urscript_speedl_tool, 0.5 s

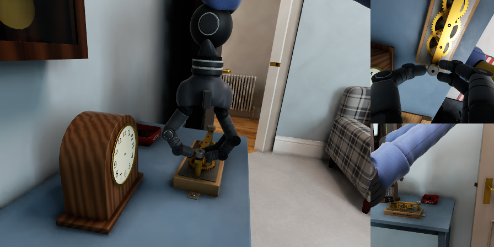R 44 219 435, 0 100 0, 100 0 2, 23, tips 0 -24 158, 15 22 160, -15 22 159. Base. Camera 299, 2 32 95, 100 -7 0

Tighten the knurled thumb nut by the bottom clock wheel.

speedl(in_tool([-0.004, 0.001, -0.001, 0.01, -0.01, -1.84]), a=5)
rq_move(216)
set_thumb([0.000, 0.000, 0.000])
set_index([0.000, 0.000, 0.000])
set_middle([0.000, 0.000, 0.000])
set_base([0.000, 0.000, 0.000])
